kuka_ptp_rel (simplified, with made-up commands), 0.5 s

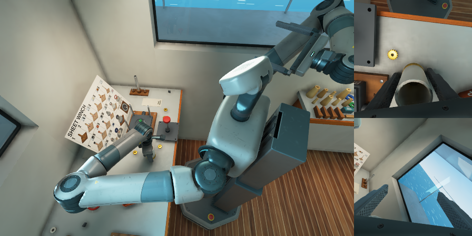R joints 36 135 103 135 142 -114 56, 56 -266 1406, 95 -30 -8, -17 -72 67, 128. L joints 93 37 -110 136 -101 76 -43, 407 146 841, 0 0 -100, -59 80 0, 74. Torso joints 663. Base. Camera 86 430 1783, 26 -50 -82, -89 -45 0

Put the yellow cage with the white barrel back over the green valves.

L: PTP_REL {A1 -0.04, A2 -0.02, A3 0.03, A4 -0.06, A5 0.17, A6 0.07, A7 -0.09}
L: GRIP(47.8)
